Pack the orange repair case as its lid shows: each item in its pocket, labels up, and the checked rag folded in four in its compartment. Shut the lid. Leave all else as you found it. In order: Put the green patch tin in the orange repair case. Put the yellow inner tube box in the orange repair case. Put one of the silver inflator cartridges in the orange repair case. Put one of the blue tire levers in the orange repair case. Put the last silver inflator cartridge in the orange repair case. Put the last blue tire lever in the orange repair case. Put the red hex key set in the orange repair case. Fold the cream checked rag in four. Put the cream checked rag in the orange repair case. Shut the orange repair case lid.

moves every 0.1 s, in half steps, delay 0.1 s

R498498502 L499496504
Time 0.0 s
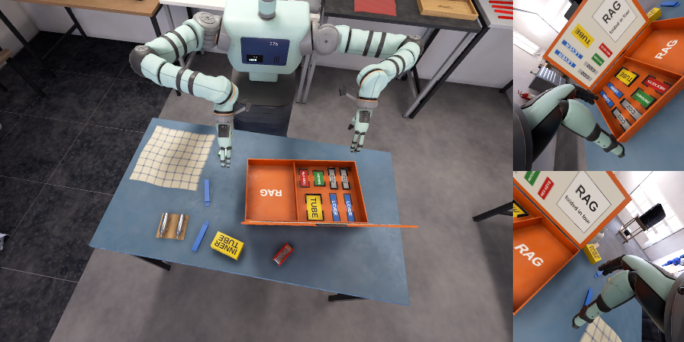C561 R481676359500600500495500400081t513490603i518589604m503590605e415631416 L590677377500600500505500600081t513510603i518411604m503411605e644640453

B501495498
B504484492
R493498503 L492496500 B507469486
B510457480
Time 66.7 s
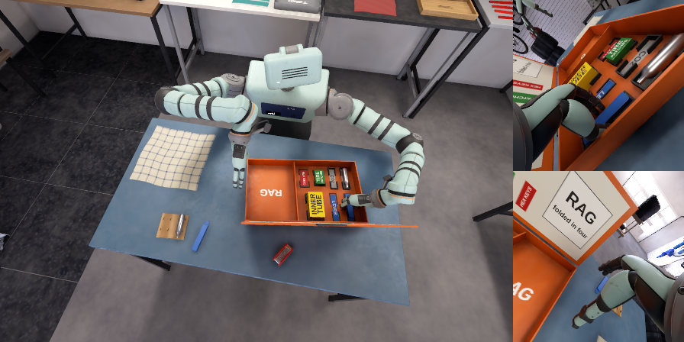C561 R493676340500600500484500401081t513490603i518589604m503590605e432652395 L594719328500600501600500495027t513480604i518441605m503440605e654693384

L502486502
L502474502t499502501
L502462502
L499454504
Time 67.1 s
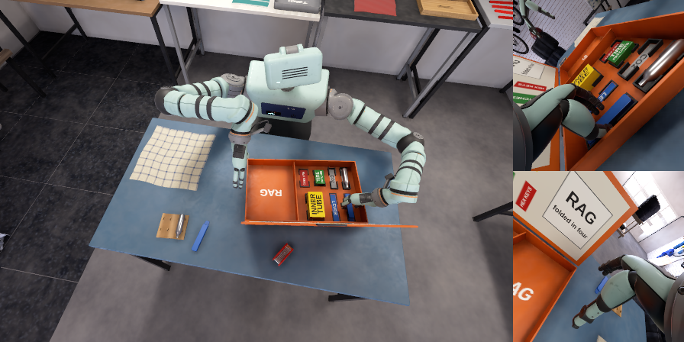C561 R493676340500600500484500401081t513490603i518589604m503590605e432652395 L595716328500600501600500495029t512482605i518440605m503440605e654692384

L499446504t500499500
L500442502
L498450502
L497462504
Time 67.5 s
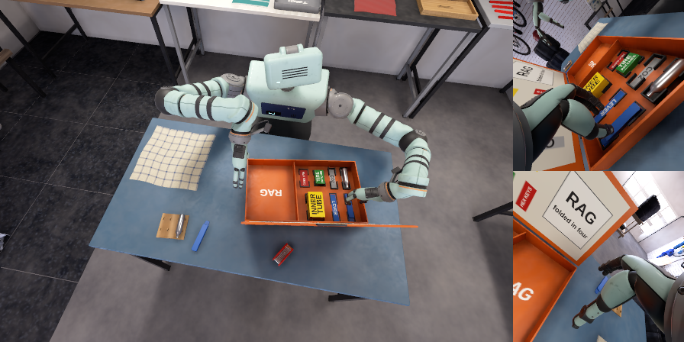C561 R493676340500600500484500401081t513490603i518589604m503590605e432652395 L595704328500600501600500495029t512482605i518440605m503440605e653686383

L499478504
L500492502
hold
hold
hold
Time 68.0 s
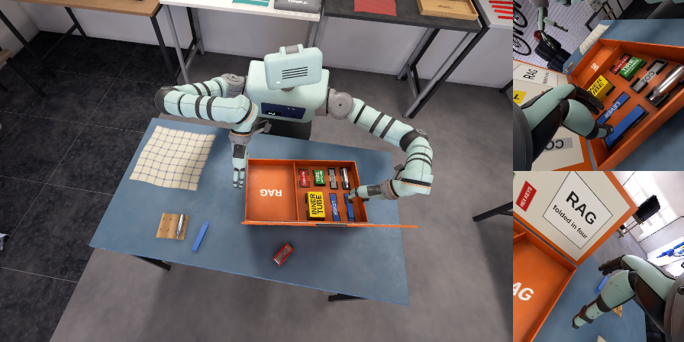C561 R493676340500600500484500401081t513490603i518589604m503590605e432652395 L595701328500600501600500495029t512481605i518440605m503440605e652684382

R499498504500500498500
R501500504501498496500
R505504505504498491500e496508499
R511506508507496485500
R514506513508496479500e491510502
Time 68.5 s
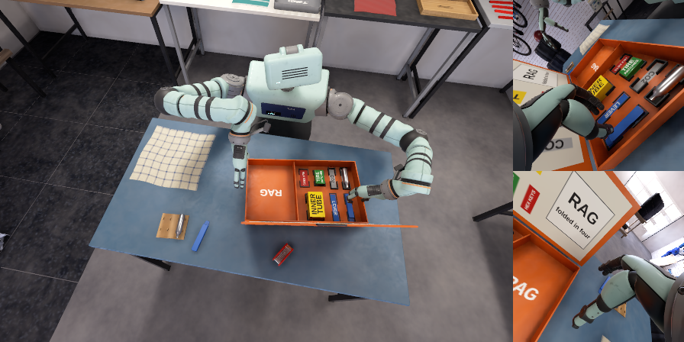C561 R495677341505600502486503401081t513490603i518589604m503590605e431652395 L595701328500600501600500495029t512481605i518440605m503440605e652685382

R517508516511496474500e486506509
R523508519512496468500e485516505
R528504522516496460500e480522506
R532500525519498453500e479516512
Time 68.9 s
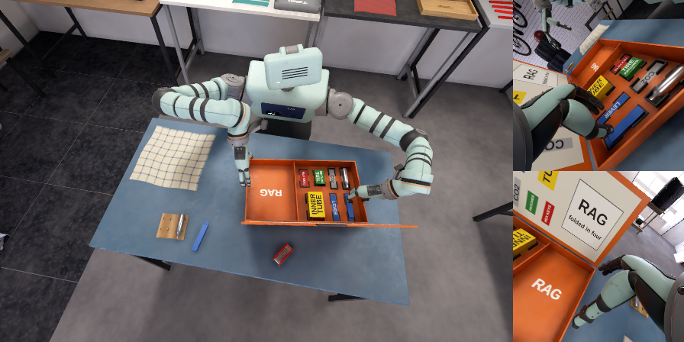C561 R500679344526596512491514401081t513490603i518589604m503590605e428655397 L595701329500600501600500495029t512481605i518440605m503440605e652684382

R535492527523500447500e479518512
R539478532526502440500e477522514
R539466532530506430500e477524516
R535450527535512423500e476524518
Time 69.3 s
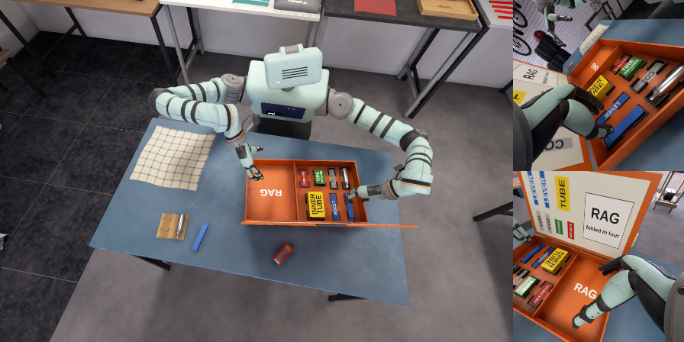C561 R510676351562574527500534406081t513490603i518589604m503590605e423658400 L595701328500600501600500495029t512481605i518440605m503440605e652684382

R526434522541518418500e473524523
R514416511546522413500e472524527
R498404498550528410500e477524524
R479398482557532407500e476524528
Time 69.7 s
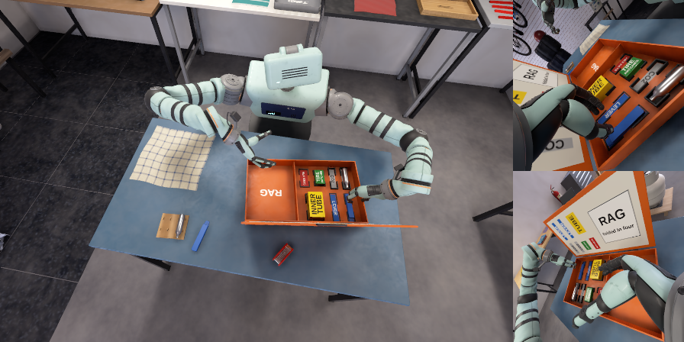C561 R516659354595514529516558420081t513490603i518589604m503590605e417662406 L595701329500600501600500495029t512481605i518440605m503440605e652684382

R457398469562534404500e476522530
R439404459568536405500e477520532
R429416457572532406500e482518527
R430436462575526409500e488514522
